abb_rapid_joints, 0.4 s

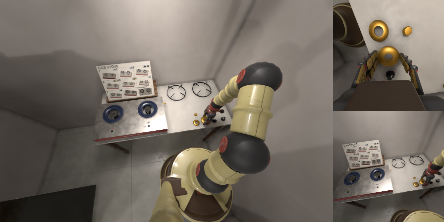R joints 19 17 45 99 0 18 -109, 469 -149 37, 1 0 -100, 100 -1 1, 70. Torso joints 243. Base. Camera 44 190 957, 48 1 -88, 3 -100 0
MoveAbsJ [18.9,17.5,44.8,99.0,0.1,18.0,-108.6], vmax, fine, tool0;
g_MoveTo 70.2;
Set_torso [243.0];
Set_base [0.0,0.0,0.0];

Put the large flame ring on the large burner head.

MoveAbsJ [8.6,11.2,43.6,104.0,0.5,20.5,-93.8], vmax, fine, tool0;
g_MoveTo 60.8;
Set_base [-0.1,0.2,0.0];
